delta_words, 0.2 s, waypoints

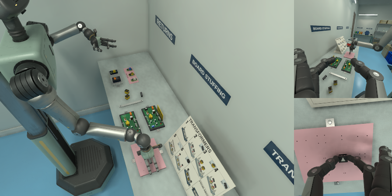R 9 1093 498, 13 99 4, 33 0 -94, 19, tips 0 -19 145, 23 93 137, 0 18 147, -23 90 139. L -316 715 1155, 62 9 -78, -78 1 -62, 39, tips 0 29 145, 23 -99 132, 0 -28 146, -23 -99 132. Base. Camera 1125, 0 73 68, 100 0 0

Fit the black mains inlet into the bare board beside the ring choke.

R up 4 close 15t500509497i500493504m500485494r500497502 L right 0 open 1t500501500i500496496m500500500r500496496 B500500500
